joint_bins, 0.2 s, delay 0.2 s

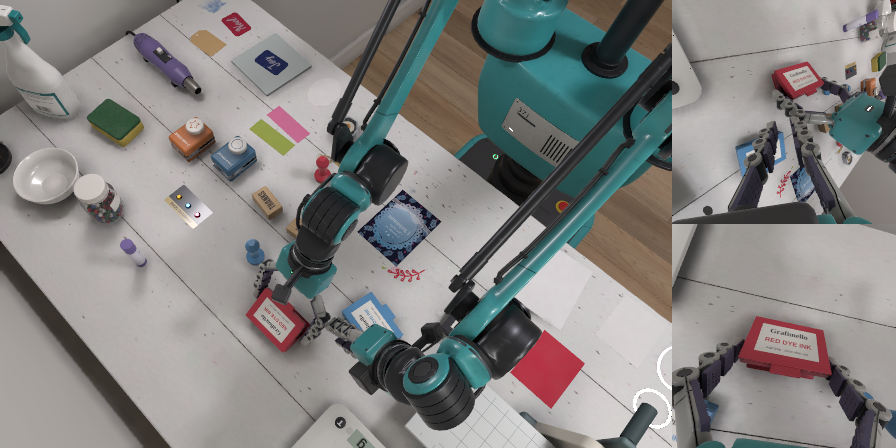R joints -7 57 138 -3 63 7, 758 -105 17, 45 0 -89, 0 -100 0, 107. L joints -2 63 120 37 91 -1, 724 1 90, -4 -60 -80, -4 -79 61, 20. Torso joints 112. Camera 888 120 916, -32 -28 -90, -70 72 3

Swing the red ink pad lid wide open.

127 130 151 121 106 133 236 124 126 123 117 128 128 45 128
